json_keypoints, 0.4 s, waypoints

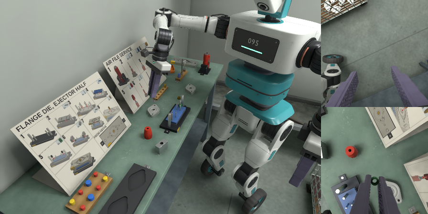R 506 -217 167, 24 -2 -97, -7 -100 0, 14. L 400 398 178, 0 0 -100, 98 22 0, 67. Base. Camera 950 488 706, -46 -66 -59, -82 58 -1
{"right": {"points": [476.8, -214.7, 283.6, 507.4, -199.8, 167.3, 504.9, -234.1, 167.3]}, "left": {"points": [399.8, 398.5, 297.7, 441.9, 408.0, 177.7, 357.2, 388.9, 177.8]}, "base": [0.0, 0.0, 0.000]}

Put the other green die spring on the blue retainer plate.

{"right": {"points": [433.6, -173.4, 269.1, 457.4, -154.0, 152.6, 464.5, -172.7, 152.7]}, "left": {"points": [399.8, 398.4, 297.8, 442.0, 407.9, 177.7, 357.3, 388.9, 177.8]}, "base": [0.0, 0.1, 0.000]}
